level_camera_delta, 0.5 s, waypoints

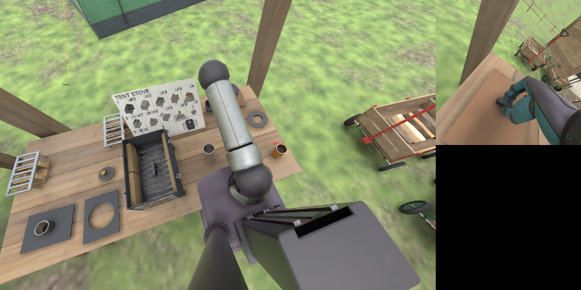R 90 751 726, 0 100 0, 96 0 27, 7, tips 15 35 124, 23 57 125, 7 57 125, -10 40 61, -21 40 56. Base. Camera 801, 0 90 44, 100 0 0

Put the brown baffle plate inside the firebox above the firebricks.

R500359500500500500493t502516495i499493497m499493497r500500497l500501497
